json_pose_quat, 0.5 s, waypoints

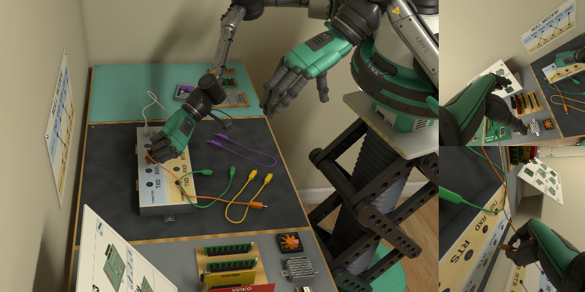R 638 -103 903, 72 -30 -63, 36 93 -4, 0, tips 14 36 124, 17 58 125, 7 45 63, -10 43 56, -22 43 50. L 439 164 1198, 1 1 -100, -100 4 -1, 96, tips 15 12 123, 21 -106 124, 4 -106 125, -13 -107 122, -28 -104 102. Base. Camera 842 733 1629, -33 -71 -63, -93 37 7
{"right": {"position": [0.638, -0.103, 0.903], "rotation": [0.421, 0.156, 0.889, -0.095], "gripper": 0.000, "thumb": [0.014, 0.036, 0.124], "index": [0.017, 0.058, 0.125], "middle": [0.007, 0.045, 0.063], "ring": [-0.010, 0.043, 0.056], "little": [-0.022, 0.043, 0.050]}, "left": {"position": [0.439, 0.164, 1.198], "rotation": [0.009, -0.692, 0.722, 0.001], "gripper": 0.096, "thumb": [0.015, 0.012, 0.123], "index": [0.021, -0.106, 0.124], "middle": [0.004, -0.106, 0.125], "ring": [-0.013, -0.107, 0.122], "little": [-0.028, -0.104, 0.102]}, "base": [0.000, 0.000, 0.000]}

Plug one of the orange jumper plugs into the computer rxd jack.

{"right": {"position": [0.639, -0.103, 0.904], "rotation": [0.421, 0.156, 0.889, -0.096], "thumb": [0.016, 0.050, 0.119], "index": [0.018, 0.044, 0.119], "middle": [0.006, 0.045, 0.062], "ring": [-0.011, 0.043, 0.056], "little": [-0.022, 0.042, 0.050]}, "left": {"position": [0.479, 0.143, 1.131], "rotation": [0.130, -0.486, 0.864, -0.009]}}
